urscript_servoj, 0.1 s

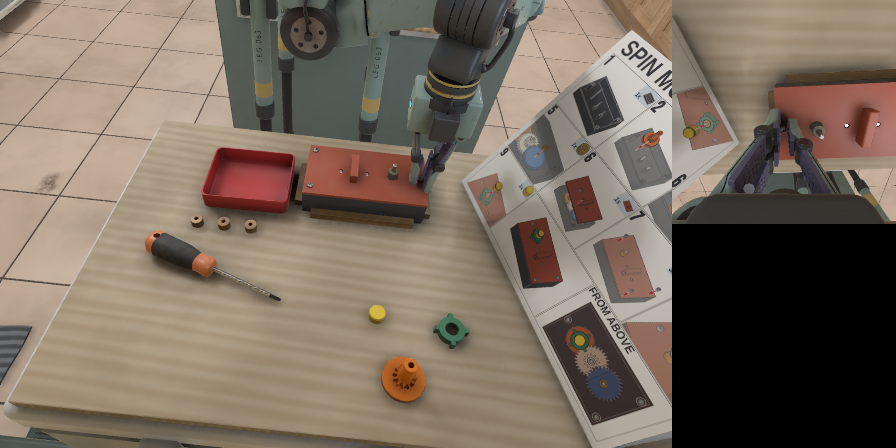R joints -95 103 67 115 68 104 154, 553 232 79, 0 0 -100, 1 -100 0, 8. Torso joints 562. Base. Camera 1032 135 516, -63 -3 -78, -14 99 7
servoj([-1.6643, 1.7966, 1.1765, 2.0098, 1.1894, 1.8164, 2.6953])
rq_move(239)
set_torso([0.562])
set_base([0.000, 0.000, 0.0000])

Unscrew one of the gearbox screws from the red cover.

servoj([-1.6769, 1.8249, 1.1937, 2.0082, 1.1736, 1.7886, 2.4918])
rq_move(255)
set_base([0.000, 0.000, -0.0001])
